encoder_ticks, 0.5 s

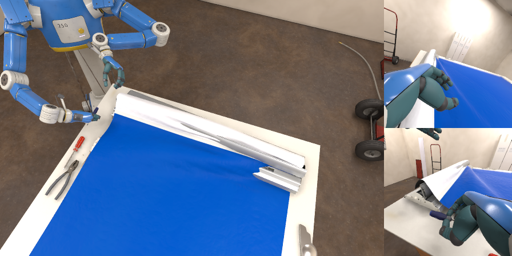R joints 49 29 -36 72 94 -72 -10, 580 -2 65, -49 37 -79, 61 80 -1, 2, tips 18 34 106, 18 57 108, 6 44 67. L joints 52 55 -49 136 9 -98 153, 579 129 255, 78 -45 -44, -50 -86 0, 31, tips 15 -24 125, 24 -70 125, 6 -70 125. Torso joints 663. Base. Camera 1430 187 1161, -48 21 -85, 34 94 4
2608,2377,1636,2863,3121,1231,1939,2,18,34,106,18,57,108,6,44,67,2636,2677,1487,3595,2150,928,3786,31,15,-24,125,24,-70,125,6,-70,125,663,0,0,2048

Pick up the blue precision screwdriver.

2663,2392,1660,2798,3149,1185,1919,0,18,35,105,19,55,106,6,44,67,2395,2471,1424,3570,1731,1066,3775,31,15,-23,124,24,-70,125,6,-70,126,662,0,0,2048
